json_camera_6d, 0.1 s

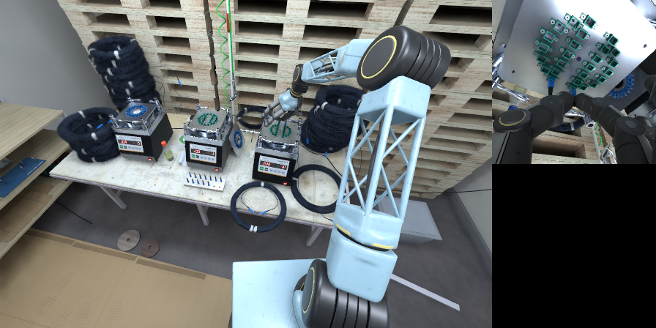R 193 -248 1070, -20 44 88, -95 14 -28, 0, tips 0 -12 175, 30 95 176, 0 10 177, -30 94 176. Base. Head -2 50. Camera 989, 0 -65 -76
{"arm": {"position": [0.193, -0.248, 1.070], "rotation": [0.247, 0.888, -0.387, -0.949, 0.140, -0.283], "gripper": 0.000, "thumb": [0.000, -0.012, 0.175], "index": [0.030, 0.095, 0.176], "middle": [0.000, 0.010, 0.177], "ring": [-0.030, 0.094, 0.176]}, "base": [0.000, 0.000, 0.000], "head": [-0.036, 0.865]}

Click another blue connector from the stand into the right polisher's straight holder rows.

{"arm": {"position": [0.191, -0.251, 1.073], "rotation": [0.257, 0.848, -0.464, -0.954, 0.146, -0.263], "gripper": 0.000, "thumb": [0.000, -0.002, 0.171], "index": [0.030, 0.094, 0.176], "middle": [0.000, -0.006, 0.170], "ring": [-0.030, 0.095, 0.176]}, "base": [0.000, 0.000, 0.000], "head": [-0.036, 0.865]}
